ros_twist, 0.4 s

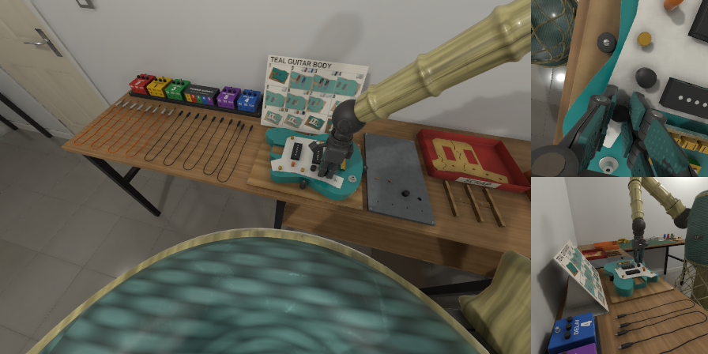R 553 -159 91, -1 0 -100, 99 -14 -1, 17. Base. Head 7 55. Camera 121 8 636, 57 7 -82, 12 -99 0

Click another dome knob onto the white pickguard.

twist: {linear: {x: -0.001, y: 0.002, z: -0.011}, angular: {x: 0.00, y: 0.00, z: 0.00}}
gripper: {position: 0.009}
cmd_vel: {linear: {x: 0.000, y: 0.000}, angular: {z: 0.000}}
head: {pan: 0.00, tilt: 0.00}
